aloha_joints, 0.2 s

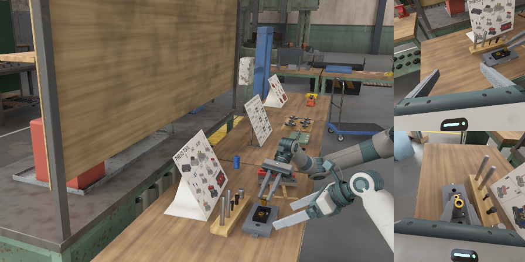R joints 50 23 -41 109 -119 78 -4, 650 18 102, 33 67 -67, 90 -44 0, 29. L joints 29 63 2 129 -107 82 18, 583 381 233, 72 -30 -63, -39 -92 0, 128. Torso joints 638. Base. Camera 665 1400 798, 19 -94 -29, -98 -20 2
[0.507, 1.097, 0.033, 2.257, -1.874, 1.429, 0.315, 1.00, 0.869, 0.393, -0.709, 1.909, -2.072, 1.368, -0.066, 0.22, 0.638, 0.000, 0.000, 0.000]

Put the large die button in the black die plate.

[0.507, 1.096, 0.033, 2.257, -1.874, 1.429, 0.315, 1.00, 0.861, 0.394, -0.711, 1.903, -2.075, 1.359, -0.075, 0.00, 0.638, 0.000, 0.000, 0.000]
